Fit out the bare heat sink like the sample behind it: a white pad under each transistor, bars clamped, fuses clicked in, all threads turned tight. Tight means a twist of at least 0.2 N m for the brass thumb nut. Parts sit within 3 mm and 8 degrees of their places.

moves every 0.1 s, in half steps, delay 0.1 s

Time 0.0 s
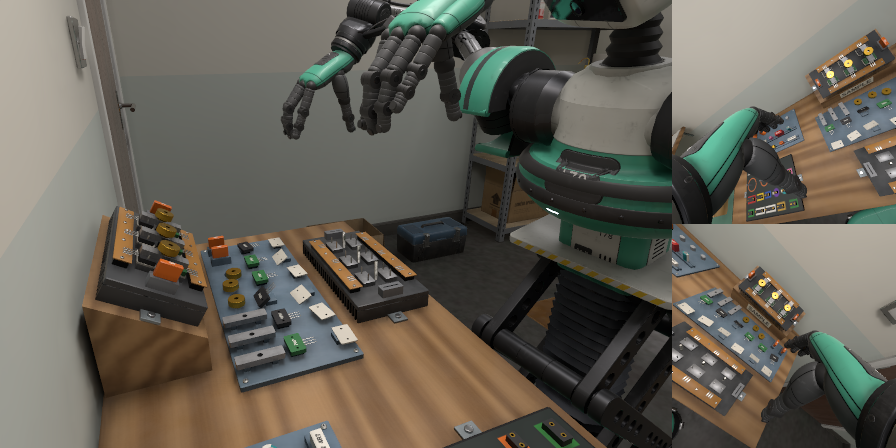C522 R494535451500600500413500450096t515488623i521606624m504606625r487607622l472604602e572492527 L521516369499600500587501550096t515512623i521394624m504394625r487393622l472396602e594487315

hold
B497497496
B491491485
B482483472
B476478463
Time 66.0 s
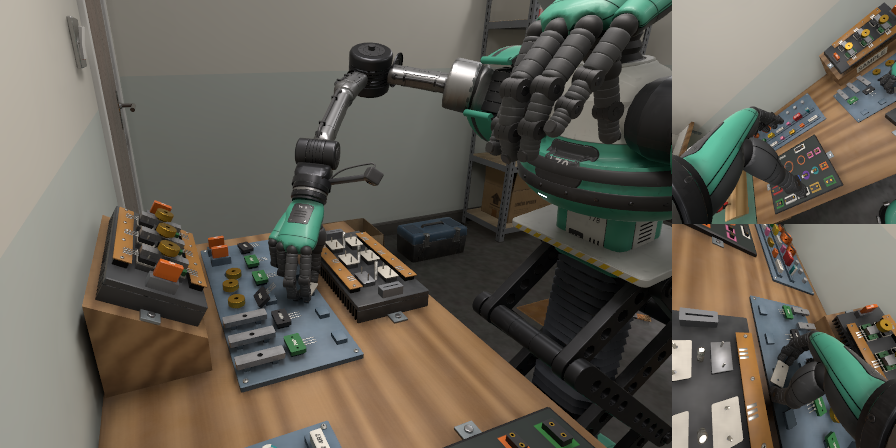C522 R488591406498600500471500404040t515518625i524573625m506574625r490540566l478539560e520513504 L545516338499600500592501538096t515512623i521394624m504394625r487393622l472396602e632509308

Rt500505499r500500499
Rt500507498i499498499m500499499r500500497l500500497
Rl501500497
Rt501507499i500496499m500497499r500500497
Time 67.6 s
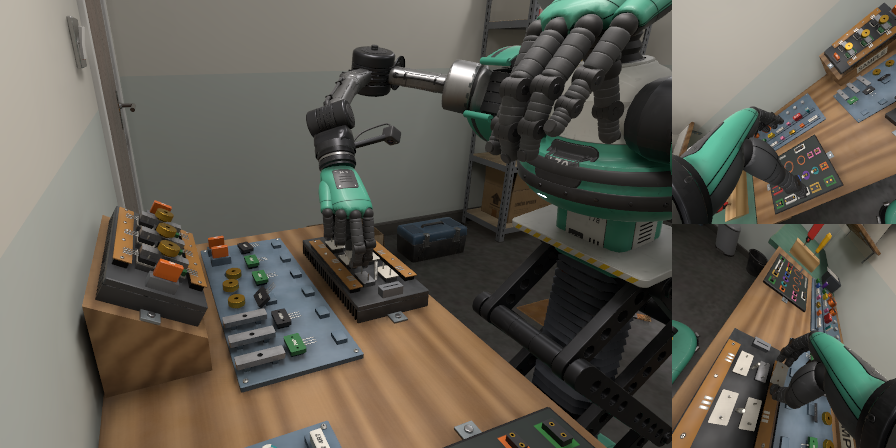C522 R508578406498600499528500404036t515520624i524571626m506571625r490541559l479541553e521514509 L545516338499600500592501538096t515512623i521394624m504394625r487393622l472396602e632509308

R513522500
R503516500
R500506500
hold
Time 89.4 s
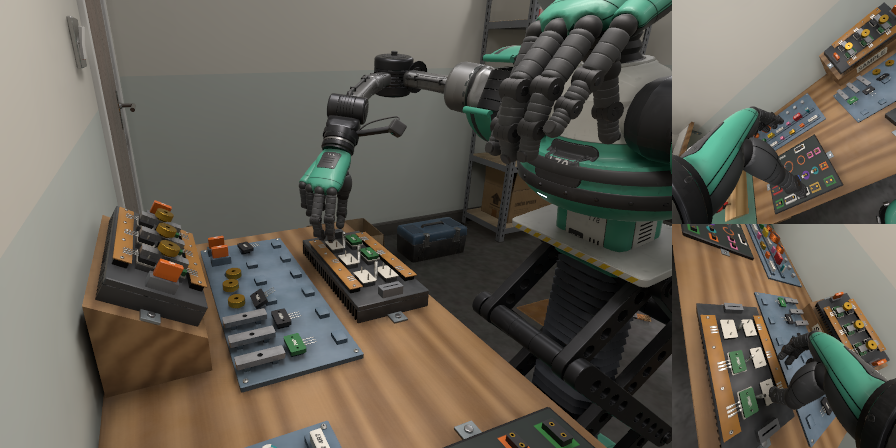C522 R496576432499600501451501413045t515517625i524577626m506577625r490540566l478539559e536517532 L545516338499600500592501538096t515512623i521394624m504394625r487393622l472396602e632509308

R427500525502606501500e472482466
R427500525502606501500e464474449
R425500523503608503500
R425500523503608503500
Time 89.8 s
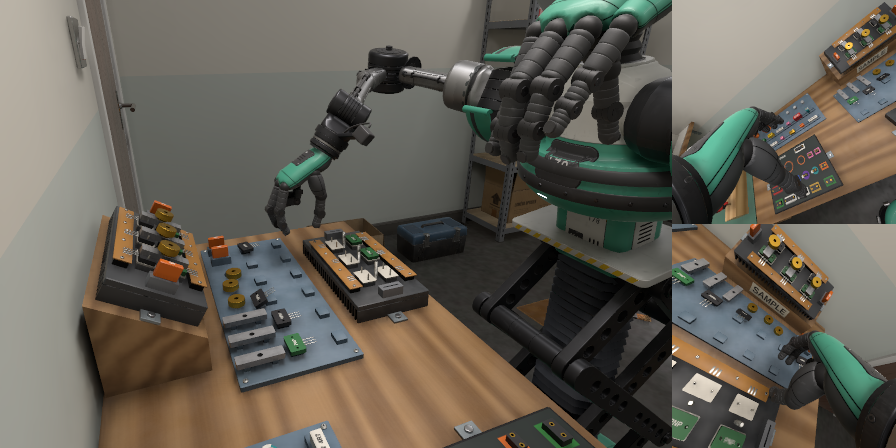C522 R481576437499600501404500472045t515517625i524577626m506577625r490540566l478539559e532514527 L545516338499600500592501538096t515512623i521394624m504394625r487393622l472396602e632509307

R427500525502608501500
R428500526503606500500e455488407
R430502524503606500500e459492400
R435506521504598501500e465506402
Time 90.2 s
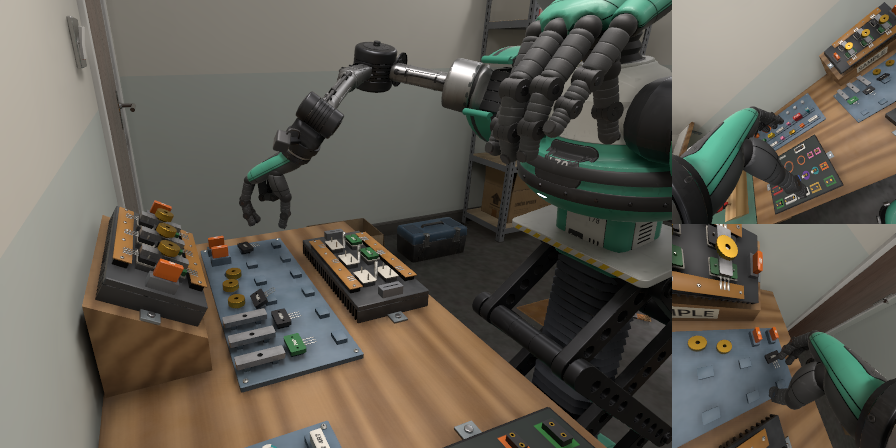C522 R466575442499600501411499546045t515517625i524577626m506577625r490540566l478539559e522512511 L545516338499600500592501538096t515512623i521394624m504394625r487393622l472396602e632509308

R443516518503586500500e473518411
R464534512502558501500e482520435
R484548507502528501500e490524465
R496544505
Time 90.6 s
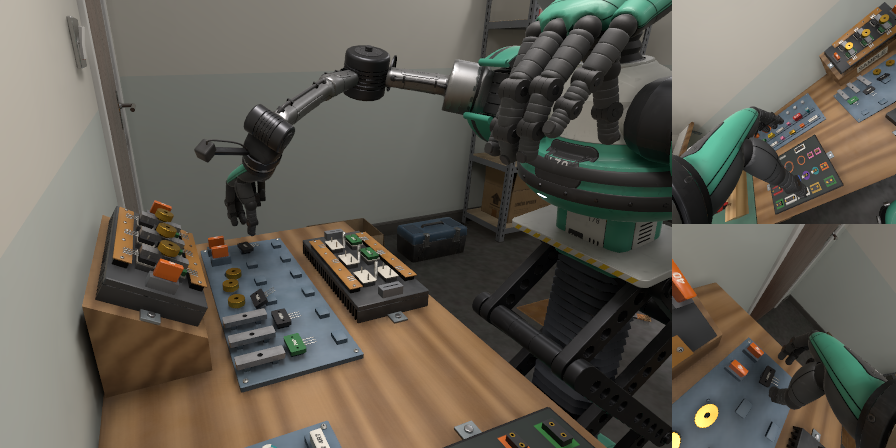C522 R456580445499600502447498585045t515517625i524577626m506577625r490540566l478539559e517514493 L545516337499600500592501538096t515512623i521394624m504394625r487393622l472396602e632509308

R499526502
hold
R501504498500500500500
hold
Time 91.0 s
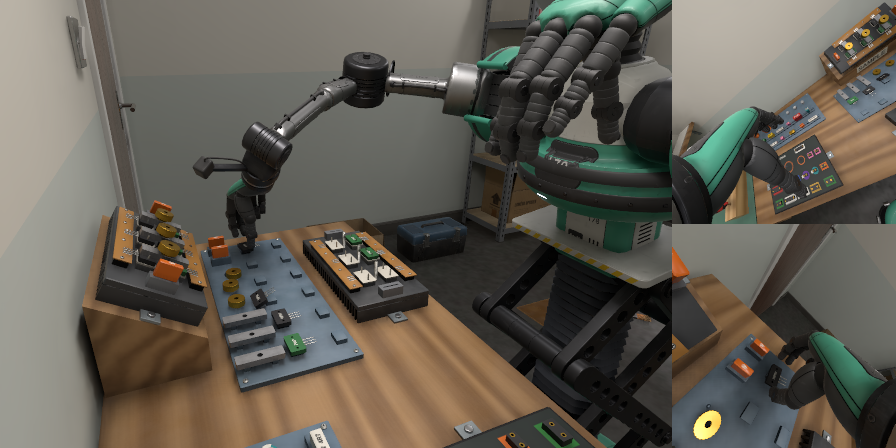C522 R455585445499600502448497585045t515517625i524577626m506577625r490540566l478539559e516517492 L545516338499600500592501538096t515512623i521394624m504394625r487393622l472396602e632509307

R500500500
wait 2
R500506500
R501512498500498500500
R501518498
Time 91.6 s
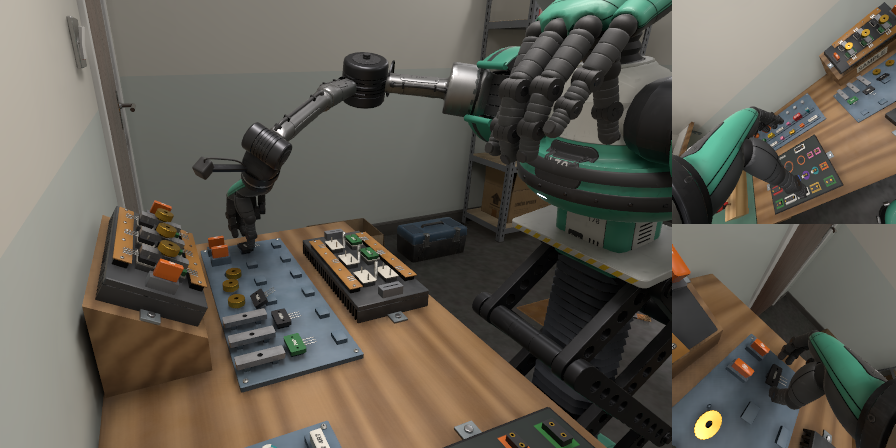C522 R455586445499600502448498585045t515517625i524577626m506577625r490540566l478539559e516517491 L545516338499600500592501538096t515512623i521394624m504394625r487393622l472396602e632509307

R502518501
R500514503
R499508502t500503500i500496500m500497500
Rt500506500i500494500m500495500
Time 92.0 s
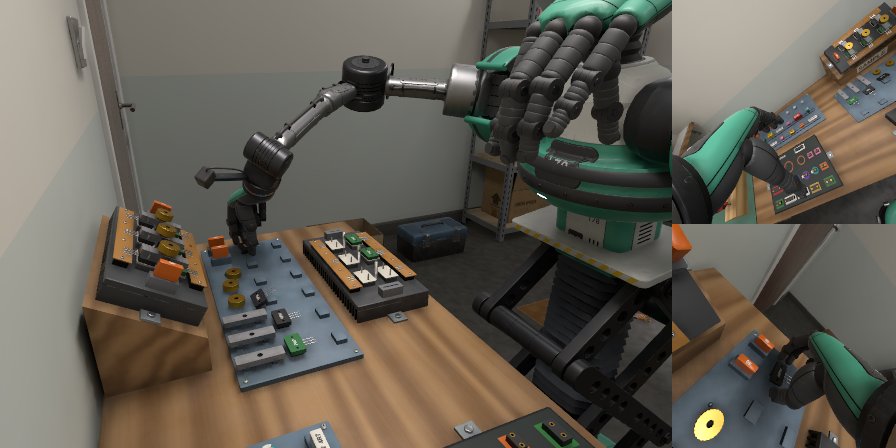C522 R456589445499600502447498585045t515517625i524577626m506577625r490540566l478539559e516519491 L545516338499600500592501538096t515512623i521394624m504394625r487393622l472396602e632509307

Ri500494500
Rt500505500i500494500m500495500
Rt500501500i499498500m500498500
Rt500504499i499497499r500500499
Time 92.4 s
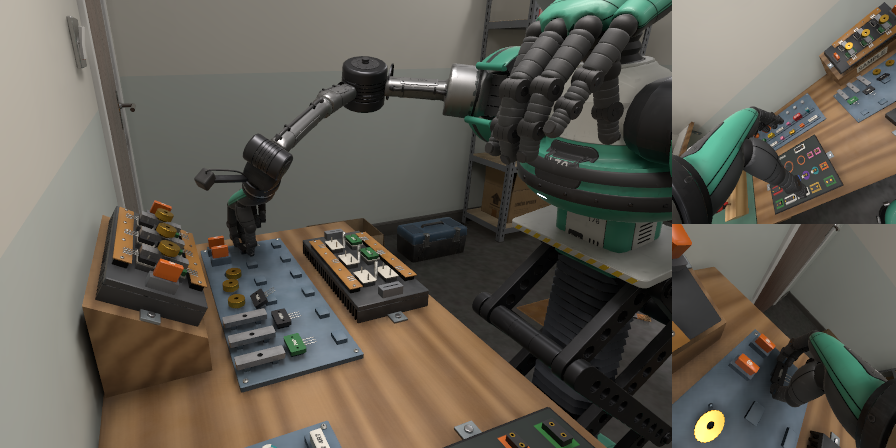C522 R455590445499600502447497585035t515522625i524571626m506572625r490540566l478539559e516519491 L545516337499600500592501538096t515512623i521394624m504394625r487393622l472396602e632509307

Rt501509498i499495499m500498499r500500497l501501498
Rt501512497i499494498m500496498
Rr500500497l501500497
Rt501511498i499492499m500495499r500500497l500500498
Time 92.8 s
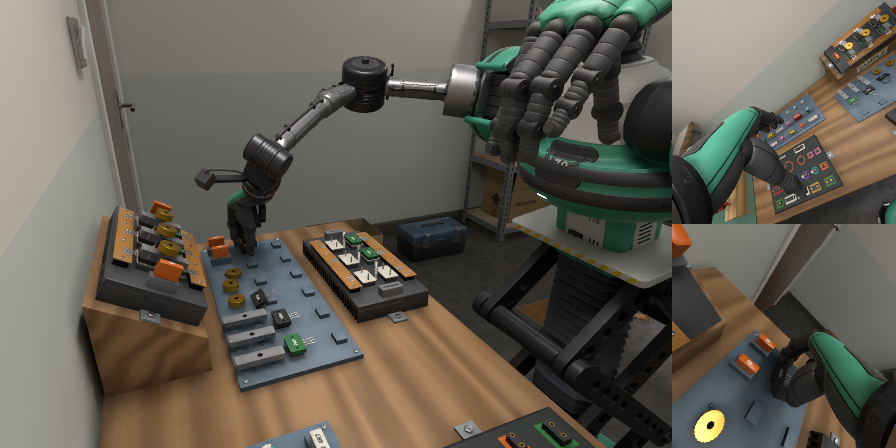C522 R455590445499600502447498585033t515523624i524570626m506571625r490540564l479540558e516519491 L545516338499600500592501538096t515512623i521394624m504394625r487393622l472396602e632509307

Rr500500497l500500498
Rr500500497l500500498
Ri500493498r500500497l500501498
R500496500
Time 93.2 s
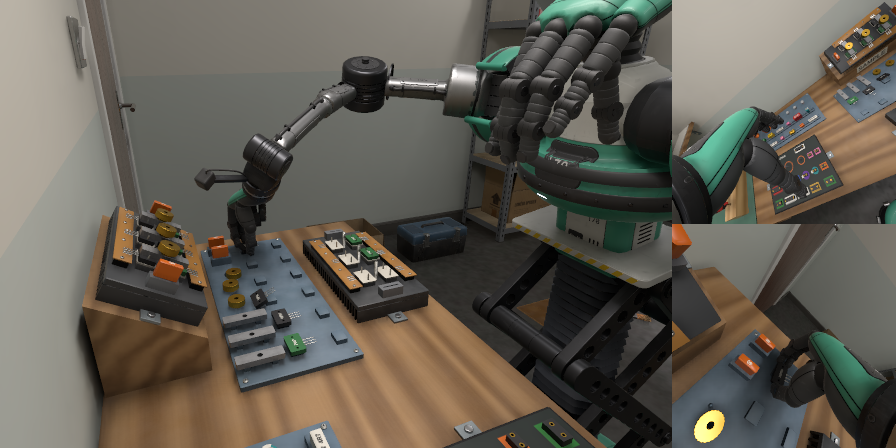C522 R455590445499600502447498585032t515523624i523569626m506570625r490540561l479540555e516519491 L545516338499600500592501538096t515512623i521394624m504394625r487393622l472396602e632509307

R501482498r500501498l500501498
R503460500500496500500
R511436499500480500500e510464529
R524424497500458500500t501512498r499501499l500501498e517458554
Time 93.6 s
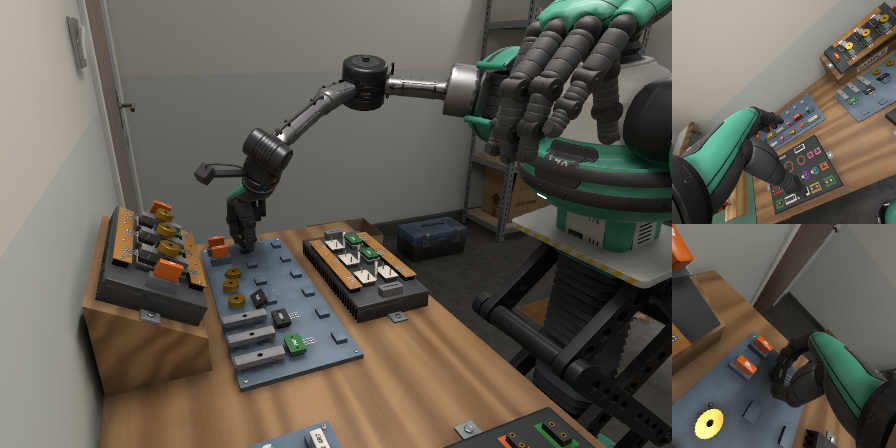C522 R456586445499600502447498585032t515523624i524569625m506570625r491541558l479541553e516518492 L545516337499600500592501538096t515512623i521394624m504394625r487393622l472396602e632509307

R538444495500430500500e525468579
R548478493498406499500e534484596
R553498493500396497500r500501499e541500603
R555500491498394499500e548510601
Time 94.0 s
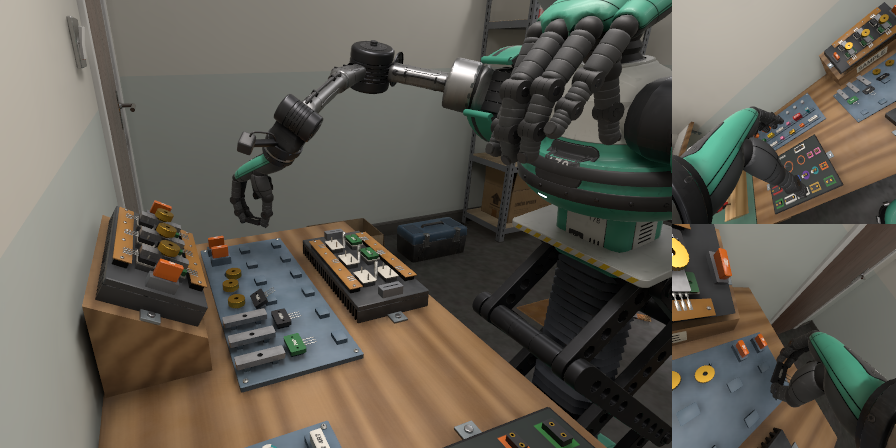C522 R462575444499600502414498551032t515523624i524569625m506570625r490541557l478542551e521511507 L545516337499600500592501538096t515512623i521394624m504394625r487393622l472396602e632509307

R556500490498392499500e552518594
R556500490498392499500e552522581
R555500491498394499500e550526568
R552498491497394500500e544520556
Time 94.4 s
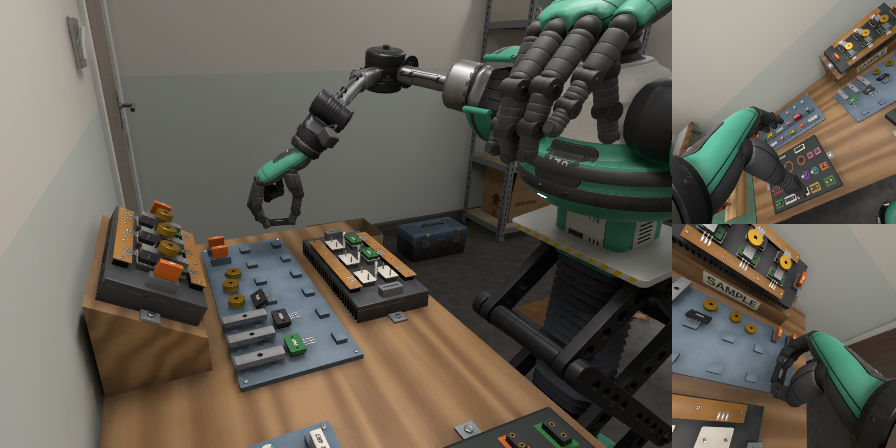C522 R474576442499600503403499477032t515523624i524569625m506570625r490542556l478542551e531514526 L545516338499600500592501538096t515512623i521394624m504394625r487393622l472396602e632509307

R550500490497398500500
R547500490498400499500
R546500492498402499500
R547500490497404497500
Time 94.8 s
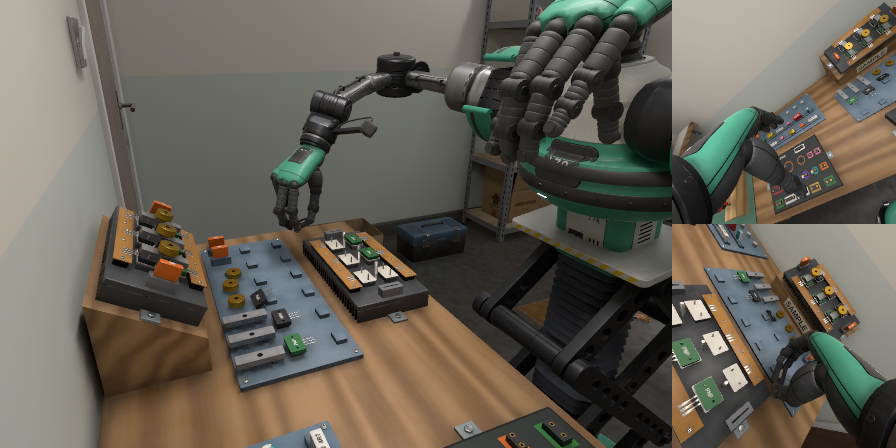C522 R485576440498600502445501417032t515523624i524569625m506570625r490542556l478542551e538518534 L545516338499600500592501538096t515512623i521394624m504394625r487393622l472396602e632509307

R547500490497406497500
R545498491498410499500
R538506493500422497500e472496471
R529516493500442497500
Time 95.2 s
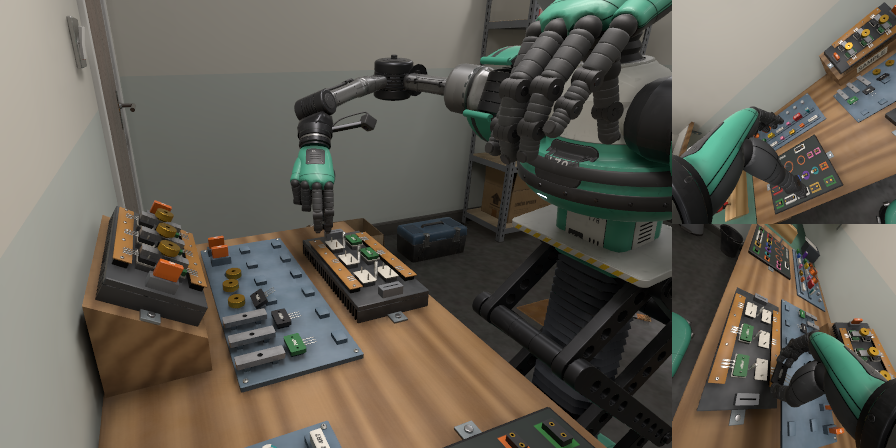C522 R494576438498600500509501400032t515523624i524569625m506570625r490542556l478542551e536520532 L545516338499600500592501538096t515512623i521394624m504394625r487393622l472396602e632509308

R517524496500464497500
R507524498
R503516500
hold
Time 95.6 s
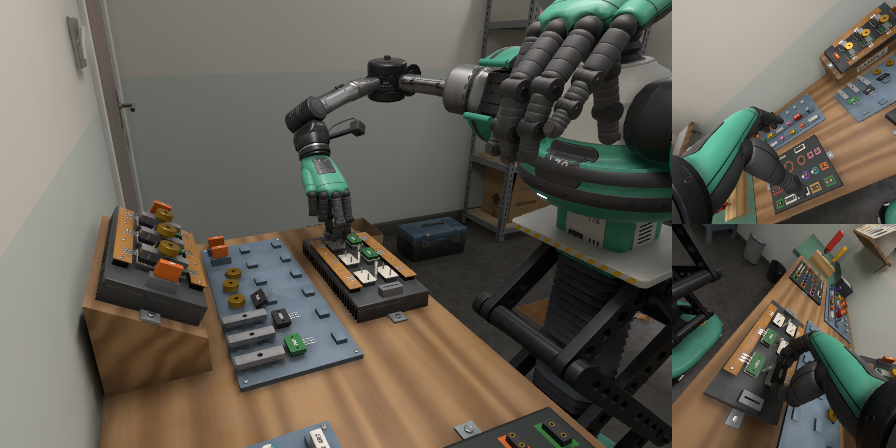C522 R499580437499600500538500408032t515523624i524569625m506570625r490542556l478542551e532520528 L545516337499600500592501538096t515512623i521394624m504394625r487393622l472396602e632509307

hold
hold
hold
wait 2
R500500500498502506500
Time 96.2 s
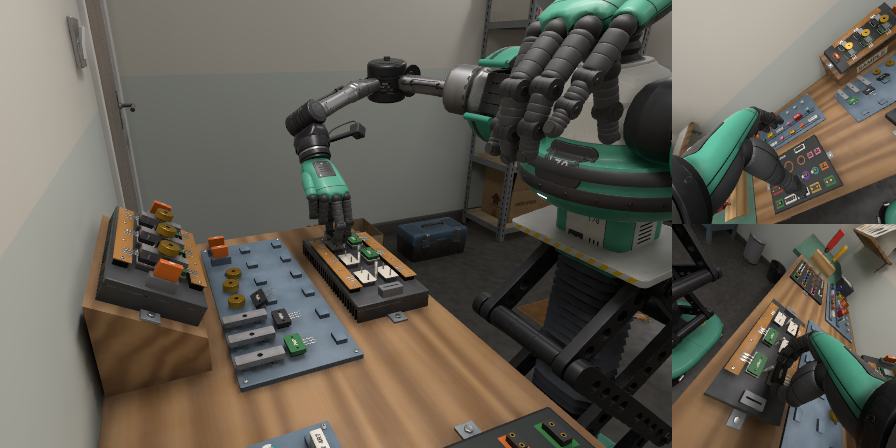C522 R499581437500600500538500407032t515523624i524569625m506570625r490542556l478542551e532520528 L545516338499600500592501538096t515512623i521394624m504394625r487393622l472396602e632509307

R501500498495504512500
R501500498
R501502498
R498506499
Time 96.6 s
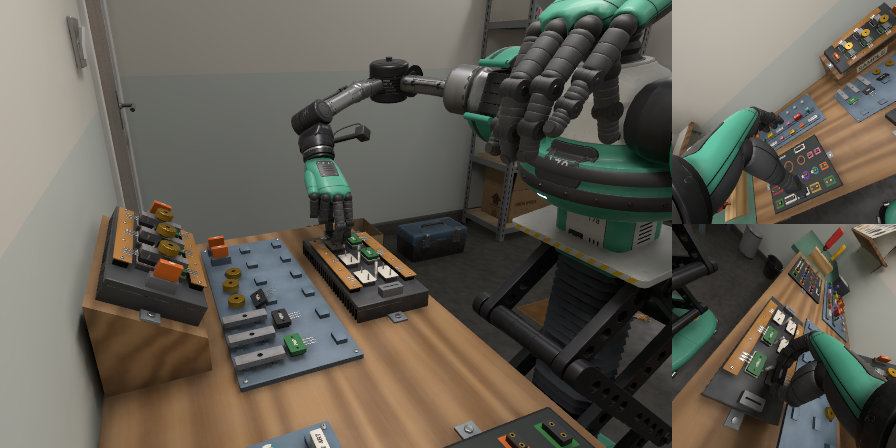C522 R499581437494600498536500407032t515523624i524569625m506570625r490542556l478542551e533520530 L545516338499600500592501538096t515512623i521394624m504394625r487393622l472396602e632509307

R498508499
R500508500
R500508500
R502508501
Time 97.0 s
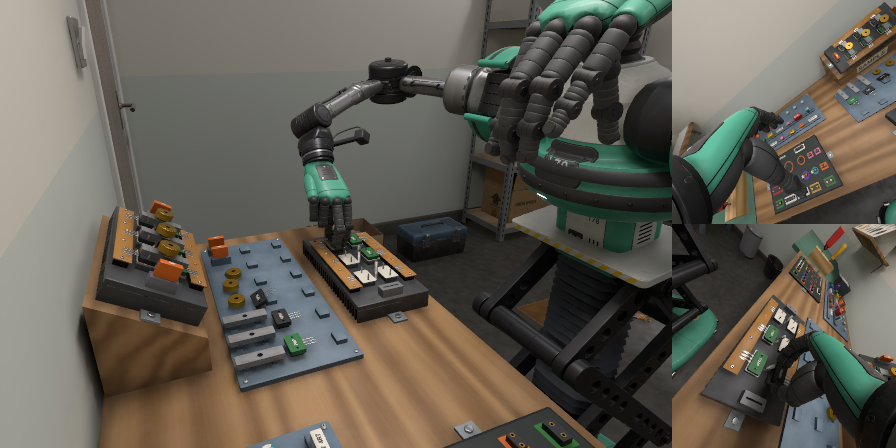C522 R498583437495600498536500407032t515523624i524569625m506570625r490542556l478542551e533521529 L545516337499600500592501538096t515512623i521394624m504394625r487393622l472396602e632509307

R500508500
R500506500
R500504500t502509498i499496499r500501500
Rt501503500i500498500m500499500
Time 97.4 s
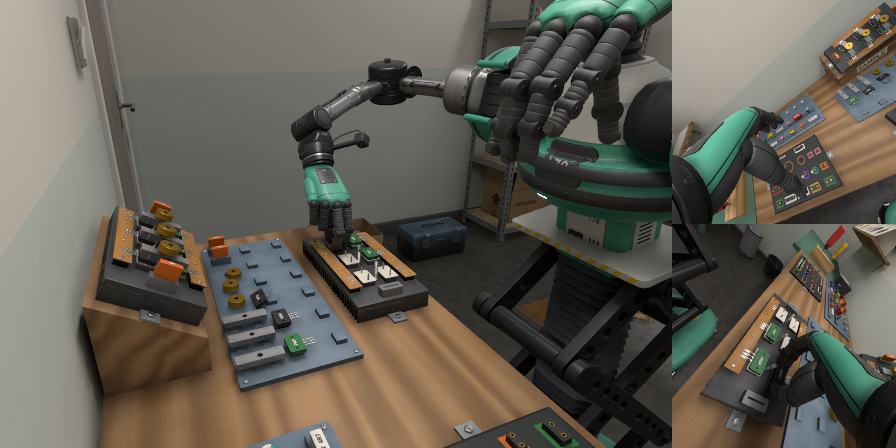C522 R498585437495600498536500407032t515523624i524569625m506570625r490542556l478542551e533521529 L545516338499600500592501538096t515512623i521394624m504394625r487393622l472396602e632509307

Rt500499500i500501500m500501500r500499500
Rt499499500i500501500m500502500r500499500
Rt500498500i500502500m500502500
Rt500498500i500502500m500503500
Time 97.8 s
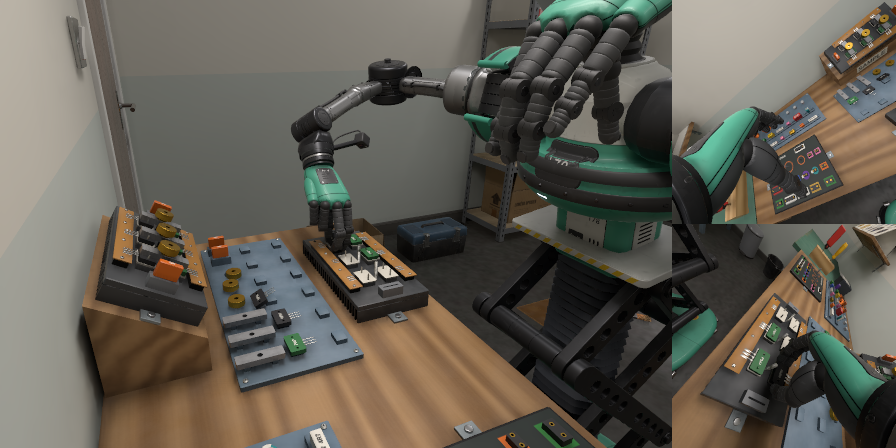C522 R498585437495600498536500407036t515521625i524571626m506572625r490542556l478542551e533521529 L545516338499600500592501538096t515512623i521394624m504394625r487393622l472396602e632509307

Rt500495500i500506500m500505500r500500501l500499501
Rt500496500m500504500r500498503
Rt500498500r500499506l501498505
Rl501499504
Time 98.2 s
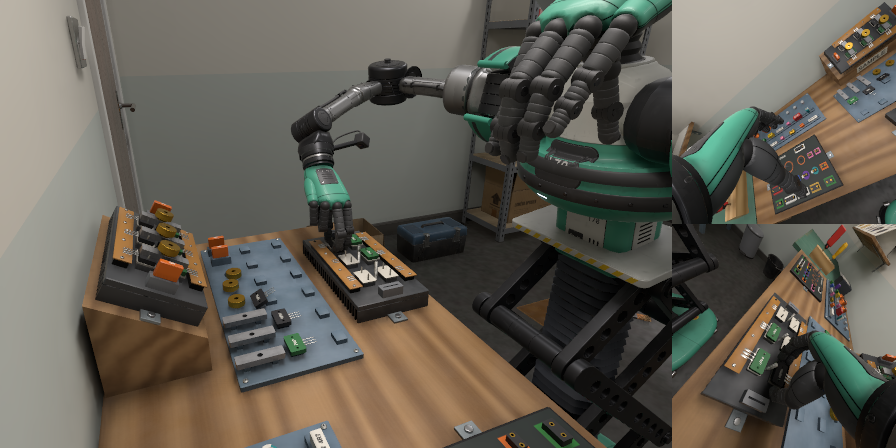C522 R498585437495600498536500407045t515517625i524577626m507577625r490540558l478541552e533521529 L545516338499600500592501538096t515512623i521394624m504394625r487393622l472396602e632509307

Rr500500503l501498504
Ri499499500r500500502l501498503
Rr500500502l500499503
Rr500500502
Rr500500502
R501496498r500500502l500501501
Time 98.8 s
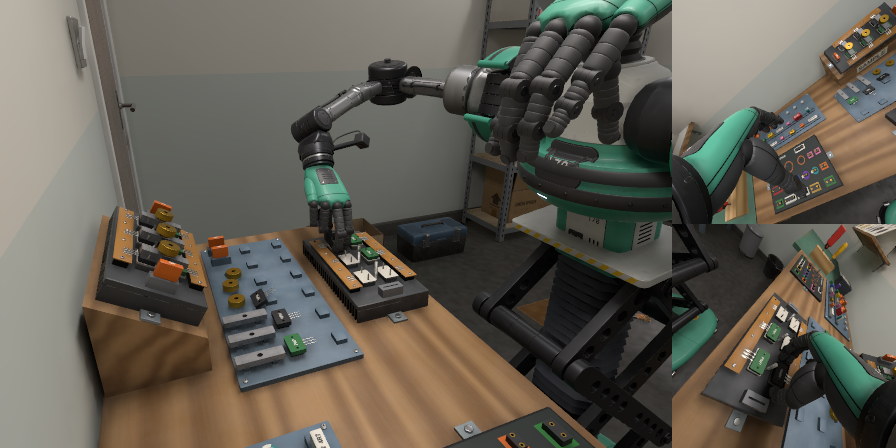C522 R498585437495600498536500407045t515517625i523576626m507577625r490540564l479538558e533521529 L545516338499600500592501538096t515512623i521394624m504394625r487393622l472396602e632509307

R501478498
R499460492
R491458455
R483466412501500498500e448474428
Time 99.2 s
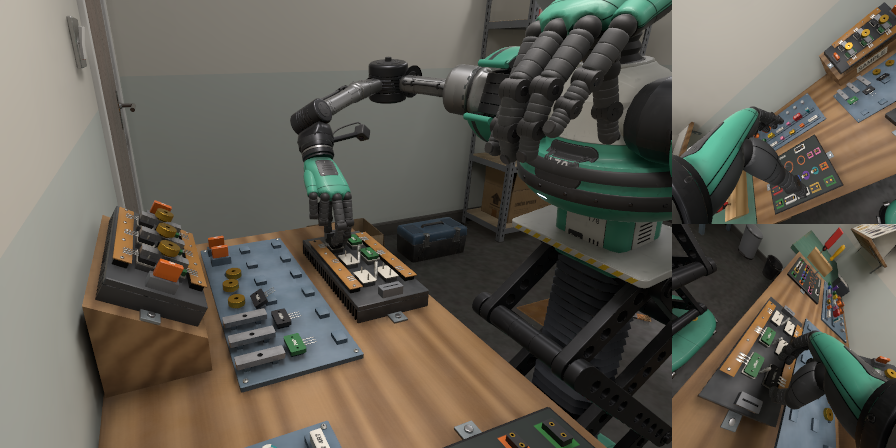C522 R498580435494600498536500407045t515517625i523576626m507577625r490540566l479539559e533521529 L545516338499600500592501538096t515512623i521394624m504394625r487393622l472396602e632509307

R476482383e438472400
R473492370501500498500e441480384
R473500367500498497500e448494375
R475500369500498497500
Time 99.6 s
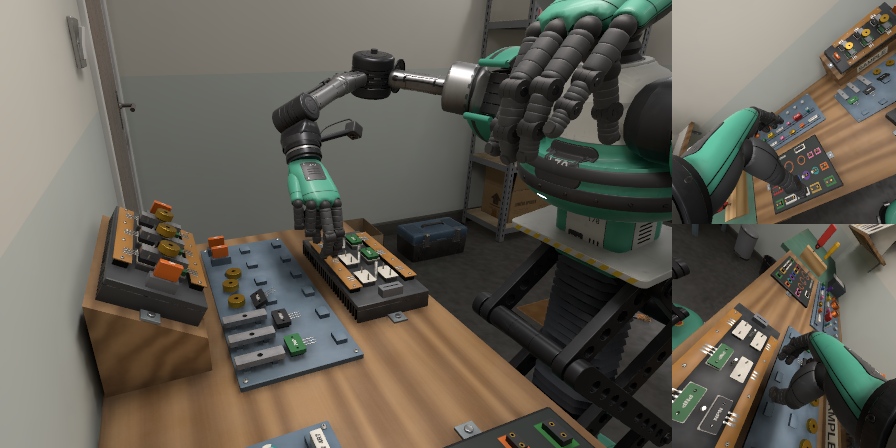C522 R494576411496600499536501407045t515517625i523576626m507577625r490540566l479539559e522516511 L545516337499600500592501538096t515512623i521394624m504394625r487393622l472396602e632509308

R475500369
R475500369501500498500
R474504373e498516360
R476510386498500499500e510518364
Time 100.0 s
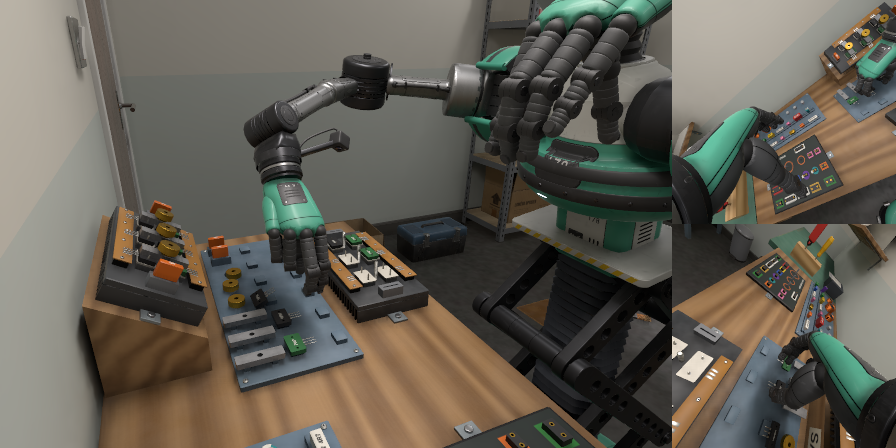C522 R489576383499600500537501407045t515517625i523576626m506577625r490540566l479539559e515518482 L545516338499600500592501538096t515512623i521394624m504394625r487393622l472396602e632509308

R484530423
R492550459499500502500
R495548488
R497532497
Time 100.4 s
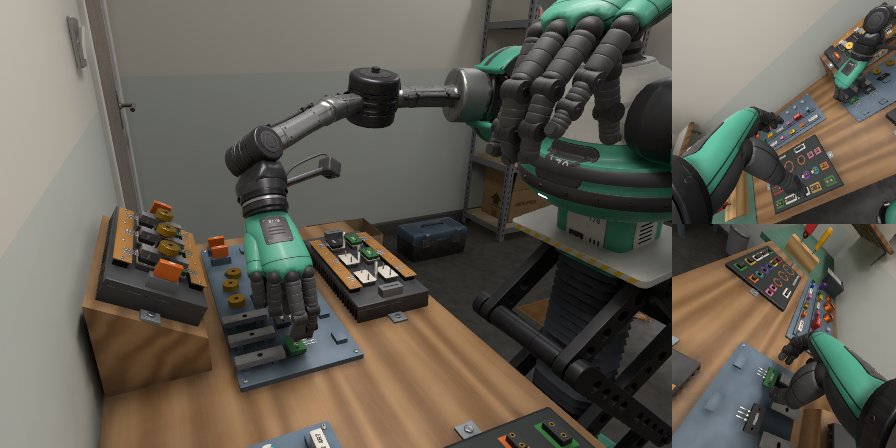C522 R486583369500600500538500407045t515517625i523576626m506577625r490540566l479539559e518523461 L545516337499600500592501538096t515512623i521394624m504394625r487393622l472396602e632509307

R497516500
R500504500500500500500
hold
hold
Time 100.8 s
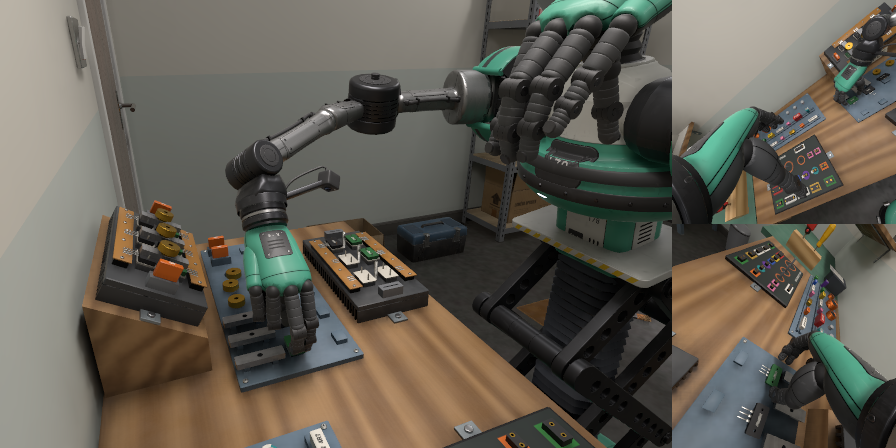C522 R486586369500600500538500407045t515517625i523576626m506577625r490540566l479539559e518526460 L545516337499600500592501538096t515512623i521394624m504394625r487393622l472396602e632509308

hold
R499508502500498500500
R500514503
R502518501
R500516500
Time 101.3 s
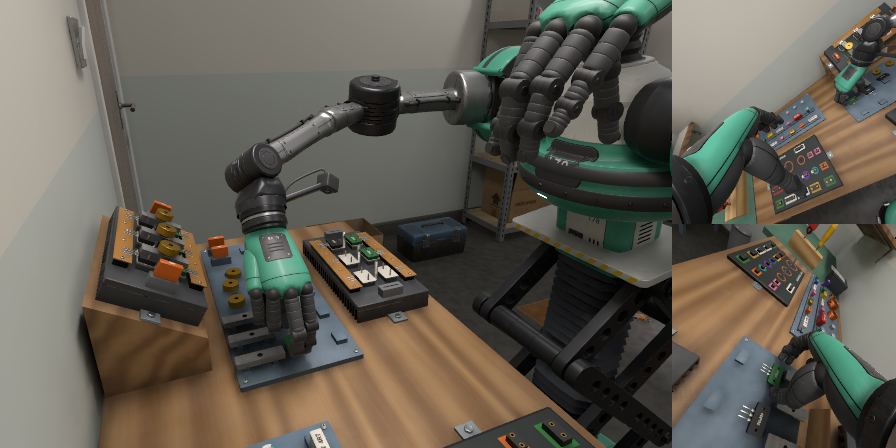C522 R486588369500600500539500408045t515517625i523576626m506577625r490540566l479539559e518527460 L545516337499600500592501538096t515512623i521394624m504394625r487393622l472396602e632509307

R500514500
R500508500t500503500i500497500m500497500
R500504500t500506500i500494500m500495500
Rm500495500
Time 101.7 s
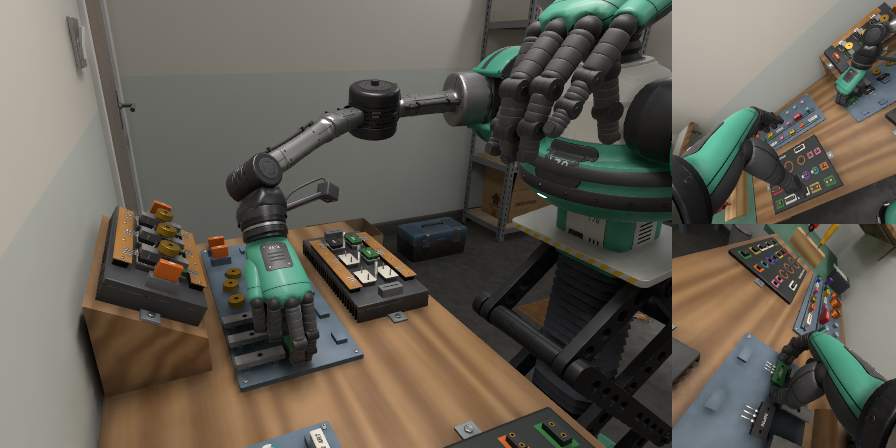C522 R486591369500600500539500408044t515517625i523576626m506576625r490540566l479539559e518528459 L545516337499600500592501538096t515512623i521394624m504394625r487393622l472396602e632509307

Rt500505500i500494500m500495500
Rt500501500i500499500m500499500
Rt500505499i500497499m500498499r500500499
Rt501510498i500496499m500497499r500500497l501500497
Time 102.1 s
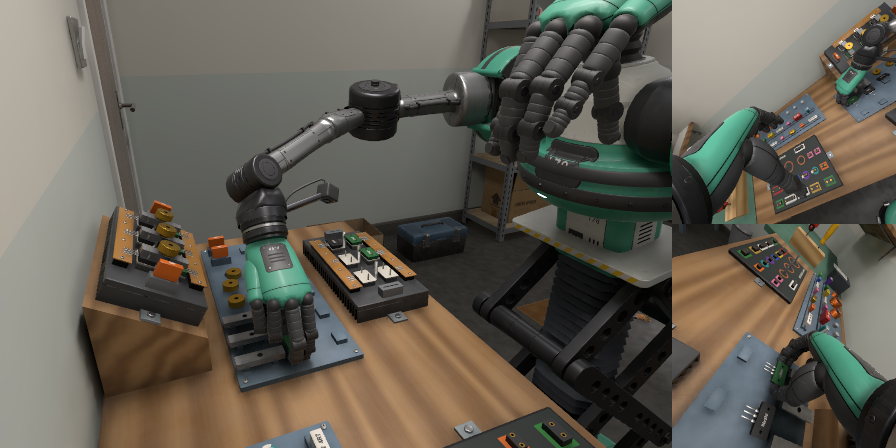C522 R486591369500600500539500408035t515521625i523571626m506571625r490540566l479539559e518528459 L545516337499600500592501538096t515512623i521394624m504394625r487393622l472396602e632509307

Rt501512497i500495498m500496498
Rr500500497
Rt501511498i499493499m499494499r500500497l501500498
Rl500500498
